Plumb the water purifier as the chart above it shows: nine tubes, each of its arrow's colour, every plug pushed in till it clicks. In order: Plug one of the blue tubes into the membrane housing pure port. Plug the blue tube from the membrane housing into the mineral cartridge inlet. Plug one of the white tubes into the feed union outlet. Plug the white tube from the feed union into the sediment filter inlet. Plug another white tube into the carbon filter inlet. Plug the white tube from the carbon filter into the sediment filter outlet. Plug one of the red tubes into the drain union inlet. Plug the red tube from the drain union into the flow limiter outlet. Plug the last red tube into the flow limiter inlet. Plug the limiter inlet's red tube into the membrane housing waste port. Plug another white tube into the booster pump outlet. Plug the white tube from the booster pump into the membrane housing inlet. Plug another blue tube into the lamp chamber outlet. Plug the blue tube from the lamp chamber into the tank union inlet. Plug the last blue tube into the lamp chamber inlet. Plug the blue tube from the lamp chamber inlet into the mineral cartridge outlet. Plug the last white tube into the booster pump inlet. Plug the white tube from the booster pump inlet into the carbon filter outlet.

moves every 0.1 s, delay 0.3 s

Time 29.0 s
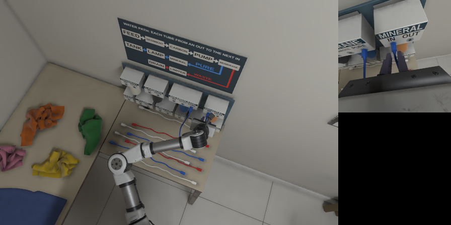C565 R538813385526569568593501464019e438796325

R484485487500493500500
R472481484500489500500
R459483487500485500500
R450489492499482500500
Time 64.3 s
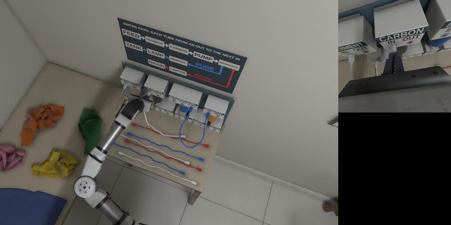C565 R464813415525570567594500465006e405789299

R501496496500502500500
R505493492500504500500
R518494487500508500500
R531499483499512501500
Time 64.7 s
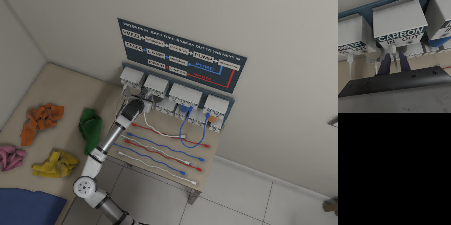C565 R464813415526569568594500465024e404789299

R543509480498516501500
R549520476498519501500
R543532474498519500500
R535538473499519500500
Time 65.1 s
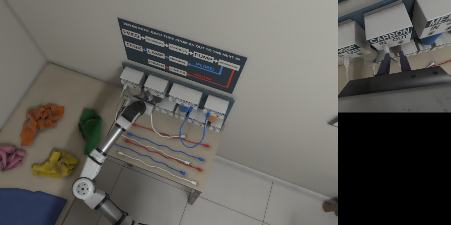C565 R473811409534570563588501452024e404791299

R527543471499520500500
R521546470500520500500
R514548471500520500500
R509550472500520500500
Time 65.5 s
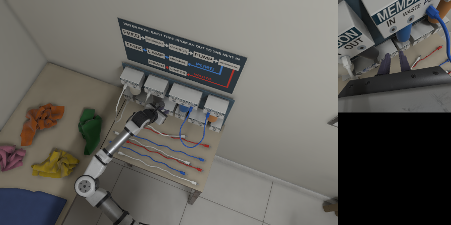C565 R490825398549571550571500429024e403802302

R504552475499520500500
R501552479499519499500
R500548486500517499500
R501542492500514500500
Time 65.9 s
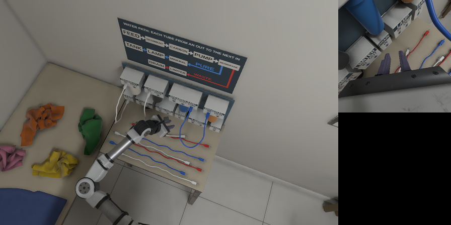C565 R496843387561571536550501414024e400815300

R503530498500510500500
R504518502500505500500
R502507502500502500500
hold
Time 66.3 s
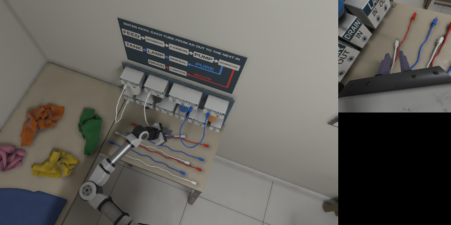C565 R496863381568570520527500404024e400831299

hold
R500500500
hold
hold
